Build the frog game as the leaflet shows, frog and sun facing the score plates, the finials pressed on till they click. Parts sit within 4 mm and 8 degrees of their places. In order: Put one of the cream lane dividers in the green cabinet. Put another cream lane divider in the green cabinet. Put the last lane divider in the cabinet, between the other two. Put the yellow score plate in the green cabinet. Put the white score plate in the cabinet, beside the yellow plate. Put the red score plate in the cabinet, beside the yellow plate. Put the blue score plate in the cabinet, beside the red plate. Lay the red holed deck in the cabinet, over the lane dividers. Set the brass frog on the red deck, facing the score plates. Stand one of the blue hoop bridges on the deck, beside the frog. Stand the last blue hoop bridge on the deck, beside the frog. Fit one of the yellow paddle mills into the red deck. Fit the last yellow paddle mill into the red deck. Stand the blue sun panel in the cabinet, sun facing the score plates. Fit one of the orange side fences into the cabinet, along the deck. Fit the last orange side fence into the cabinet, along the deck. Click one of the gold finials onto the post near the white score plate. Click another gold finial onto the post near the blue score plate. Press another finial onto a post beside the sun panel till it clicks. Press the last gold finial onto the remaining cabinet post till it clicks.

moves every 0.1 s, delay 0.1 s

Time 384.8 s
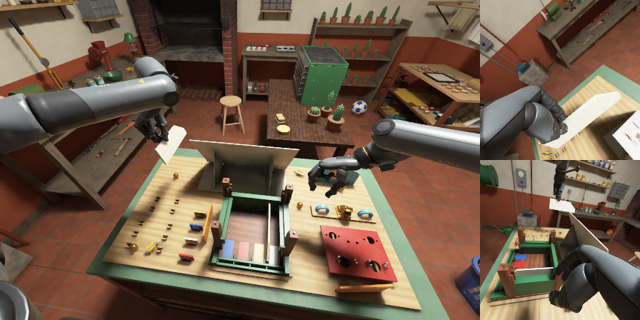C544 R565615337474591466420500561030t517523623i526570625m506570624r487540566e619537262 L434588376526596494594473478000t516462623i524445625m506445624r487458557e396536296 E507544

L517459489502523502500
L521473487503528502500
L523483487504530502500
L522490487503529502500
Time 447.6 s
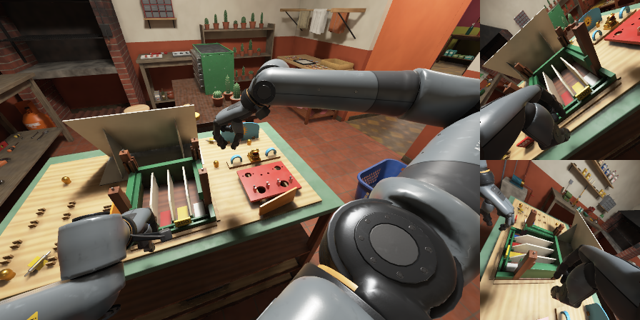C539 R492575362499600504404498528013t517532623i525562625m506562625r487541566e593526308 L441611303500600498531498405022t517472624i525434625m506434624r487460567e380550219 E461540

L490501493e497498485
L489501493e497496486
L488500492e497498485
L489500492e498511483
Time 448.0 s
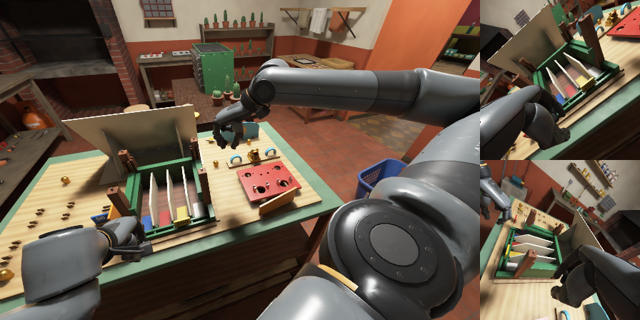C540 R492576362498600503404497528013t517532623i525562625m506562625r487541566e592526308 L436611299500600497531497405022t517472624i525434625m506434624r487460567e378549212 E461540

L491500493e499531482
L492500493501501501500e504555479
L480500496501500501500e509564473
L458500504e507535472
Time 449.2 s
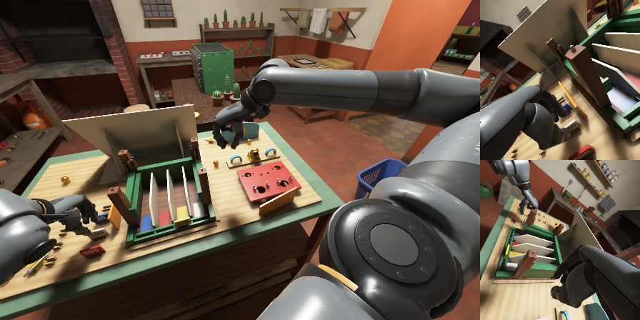C540 R492576362499600504404498528013t517532623i525562625m506562625r487541566e592526308 L394614319500600498531498405022t517472624i525434625m506434624r487460567e381571207 E461540

Le500499501
hold
hold
hold
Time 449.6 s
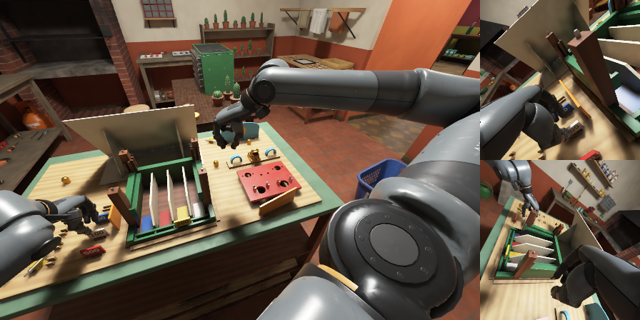C539 R492576362498600504404498528013t517532623i525562625m506562625r487541566e592526308 L393616320500600498531498405022t517472624i525434625m506434624r487460567e381571208 E461540

hold
hold
L501509500500500499500
L501518500501500499500
L501521500
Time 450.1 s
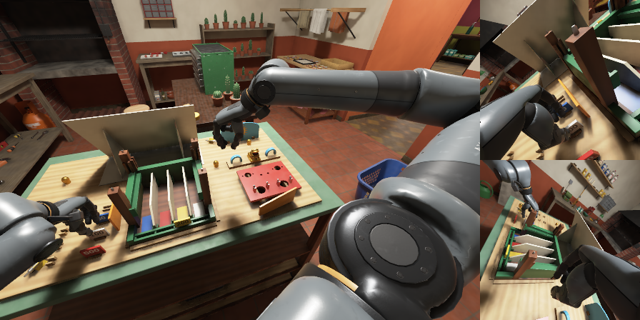C539 R492576362498600504404498528013t517532623i525562625m506562625r487541566e592526308 L393619320500600498531498405022t517472624i525434625m506434624r487460567e381572208 E461540

L501517500
L500510499
L500503499
hold
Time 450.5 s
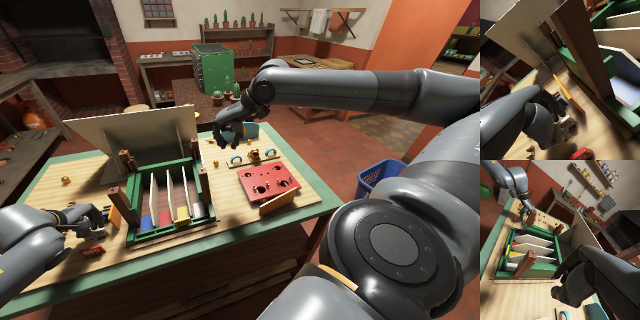C539 R492576362498600504404498528013t517532623i525562625m506562625r487541566e592526308 L394625319501600499531499405022t517472624i525434625m506434624r487460567e382575207 E461540

Lt500496500i500503500m500503500
Lt500494500i499505500m500505500
Lt500494500i499505500
Lt500495500i499506500m500505500
Lt500495500i499506500m500505500
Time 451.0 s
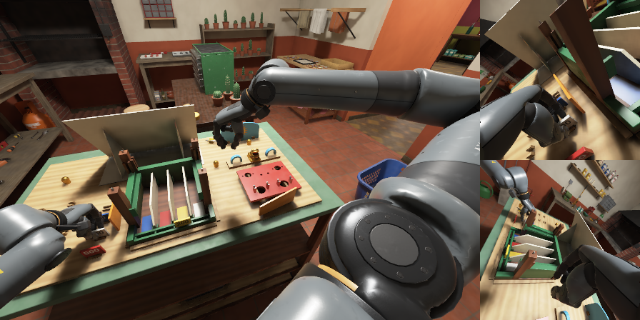C539 R492576362498600504404498528013t517532623i525562625m506562625r487541566e592526308 L394625319501600499531499405012t517467624i525439625m506438624r487460567e382575207 E461540

Lt500495500i499506500m500505500
Lt500495500i499506500m500505500
Lt500500499i500502500m500505500
Lt500496499i500503499m500501500
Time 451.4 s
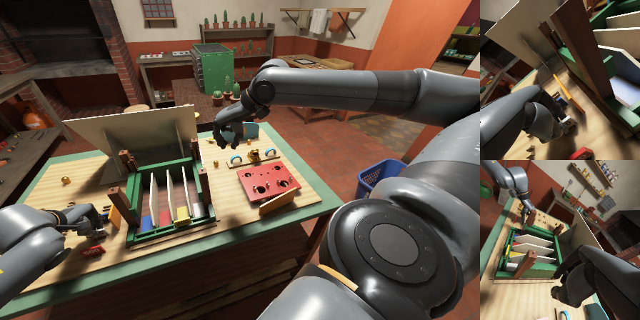C539 R492576362498600504404498528013t517532623i525562625m506562625r487541566e592526308 L394625319501600499531499405003t517464624i524444626m506444625r487460567e382575207 E461540

Lt501491497i500505498m500502498r500500498
Lt501486495i500506497m500503497r500500497
L500500500t501486495i499507497m500505497
L500499500r500500497
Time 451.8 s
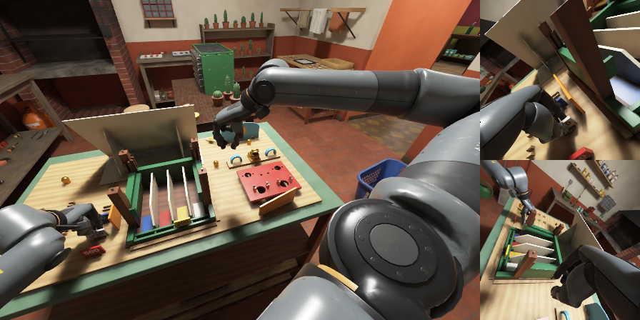C539 R492576362498600504404498528013t517532623i525562625m506562625r487541566e592526308 L394625319501600499531499405002t517462623i524444625m506444624r487459565e382575207 E461540

L500494500r500500497
L500488500r500500497
L500485500r500500497
L501486500
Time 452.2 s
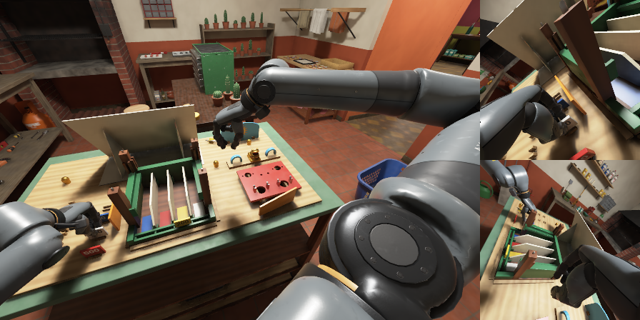C539 R492576362498600504404498528013t517532623i525562625m506562625r487541566e592526308 L393621320500600499531499405001t517462623i524444625m506444624r487459561e382573207 E461540

L501491500t502488497r500499497
hold
hold
Lt502488496i499508497r500499498
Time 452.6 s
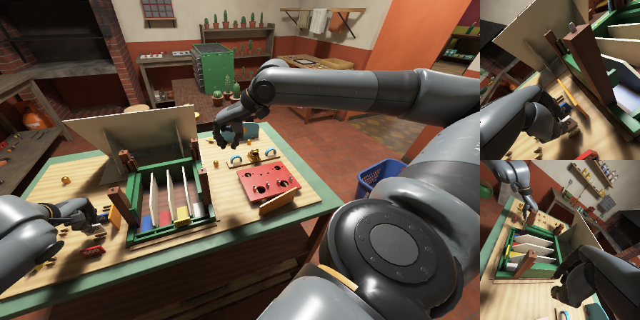C539 R492576362498600504404498528013t517532623i525562625m506562625r487541566e592526308 L394618319500600499531499405001t517462624i524444625m506444624r487459558e381573207 E461540

L500497500
L500483500e497489501
L500467500
L500452500
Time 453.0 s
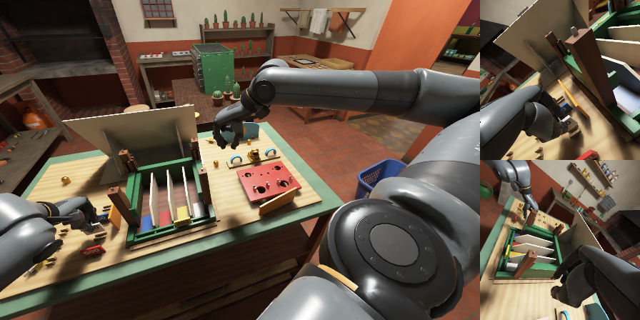C540 R492576362499600504404498528013t517532623i525562625m506562625r487541566e592526308 L394613320501600499531499405001t517462624i524444625m506444624r486458556e380569207 E461540

L503443499
L511440497
L522445493501500500500
L536457489503500501500e498483502
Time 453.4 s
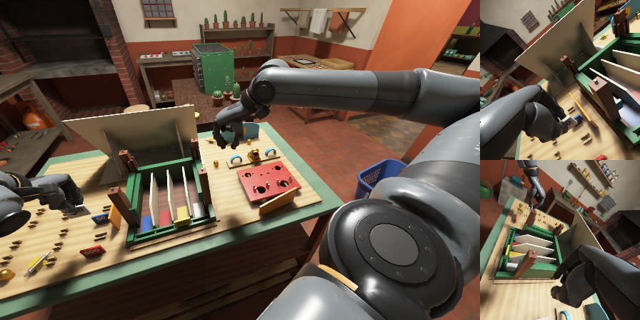C540 R492576362499600504404498528013t517532623i525562625m506562625r487541566e592526308 L397590319500600500531500405001t517462624i524444625m506444624r486458556e379559209 E461540

L548472485503501501500e499489502
L556486484503501501500e500496505
L559496486504500501500
L561500492504500501500
